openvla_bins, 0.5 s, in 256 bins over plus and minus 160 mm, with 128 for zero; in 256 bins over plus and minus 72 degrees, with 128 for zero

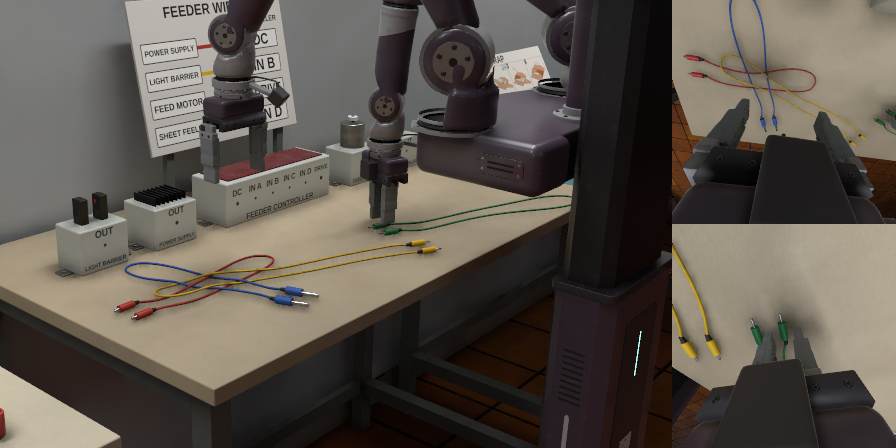R 91 -19 1826, -2 94 33, -51 -29 81, 28. L -168 -92 1544, -2 94 33, 65 -24 72, 94. Base. Camera 613, 2 -94 -33

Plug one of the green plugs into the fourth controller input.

128 140 132 129 129 128 76 128 128 128 128 128 128 255 128 128 128
